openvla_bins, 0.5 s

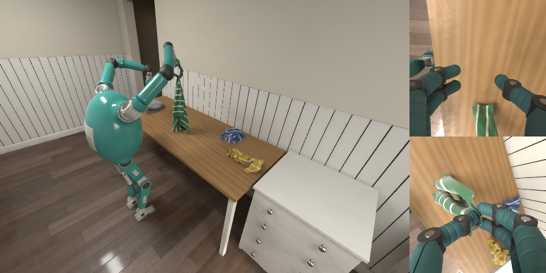R -214 -501 1420, 23 66 71, 88 -45 13, 0, tips 0 -6 144, 12 7 146, -12 7 146. L -543 -440 1733, -3 85 52, 71 -35 62, 45, tips 0 31 146, 12 -31 147, -12 -30 146. Base. Camera 1666, 5 -85 -52

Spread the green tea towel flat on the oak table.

133 143 130 127 126 131 0 128 128 128 128 128 128 128 128 128 142 143 125 130 112 116 90 128 128 128 128 128 128 128 128 128 128 128 128
